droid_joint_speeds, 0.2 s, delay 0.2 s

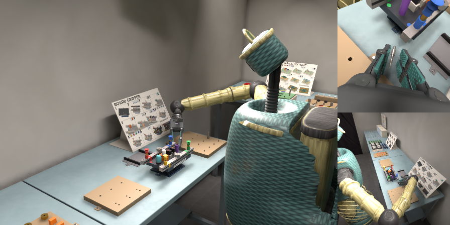R joints 102 65 69 107 -45 -74 -90, 621 -261 27, -34 58 -74, 86 51 0, 26. Torso joints 578. Base. Camera -265 1153 783, 52 -79 -32, -83 -55 0

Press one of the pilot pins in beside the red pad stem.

[0.09, -0.02, -0.10, 0.04, 0.03, 0.06, 0.00, 0.77, -0.020, 0.000, 0.000, 0.00]
